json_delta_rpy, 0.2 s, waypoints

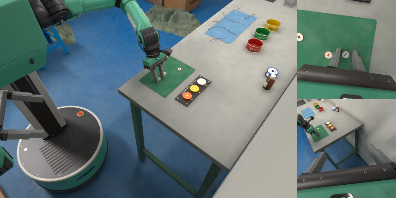R 530 -22 1125, 37 79 -49, 91 -41 4, 110. L 433 513 820, 32 0 -95, 2 -100 0, 30. Camera 970 -21 1579, -48 41 -78, 68 74 -3

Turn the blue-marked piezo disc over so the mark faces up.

{"right": {"position": {"x": -0.4, "y": 0.5, "z": 0.0}, "rotation": {"roll": 0.1, "pitch": -0.1, "yaw": 0.0}}, "left": {"position": {"x": -0.2, "y": 0.1, "z": -6.0}, "rotation": {"roll": 0.0, "pitch": -0.1, "yaw": 0.1}}}
